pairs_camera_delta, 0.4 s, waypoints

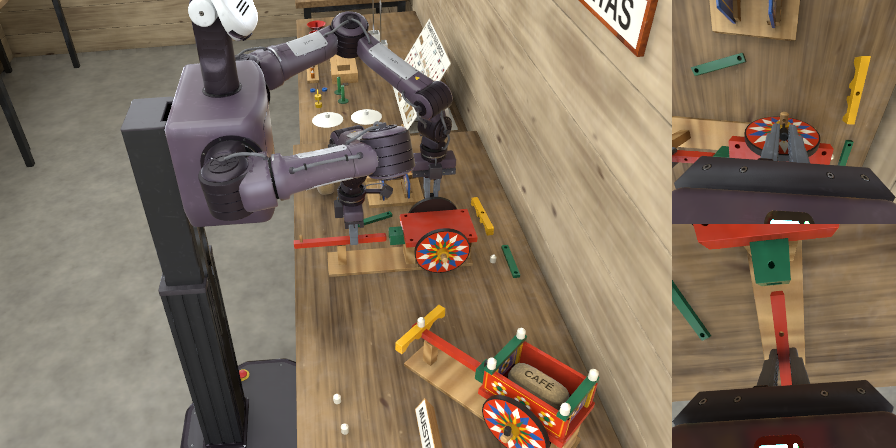R 46 34 1663, 5 78 62, 6 62 -79, 15. L 255 -79 1717, 5 78 62, 100 -8 2, 11. Base. Camera 1153, -5 -78 -62

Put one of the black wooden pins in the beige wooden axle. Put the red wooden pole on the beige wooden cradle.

R: position x=+0 y=+0 z=+0 grip=-15 | L: position x=+0 y=+8 z=+6 rotation rx=+0.5 ry=+0.3 rz=+0.4 grip=-11 | base forward=+0 left=+0 turn_left=+0.0
